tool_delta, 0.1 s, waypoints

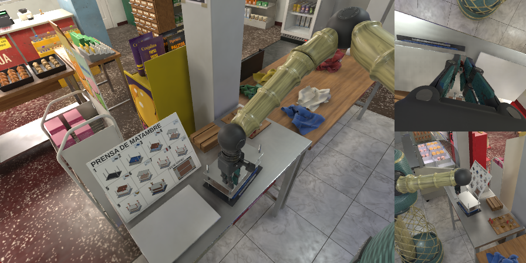R 71 702 463, 1 100 0, -75 0 -66, 12. Base. Camera 1722, -5 69 73, 100 8 0

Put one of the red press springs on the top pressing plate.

R500501505500500500488 B500500500
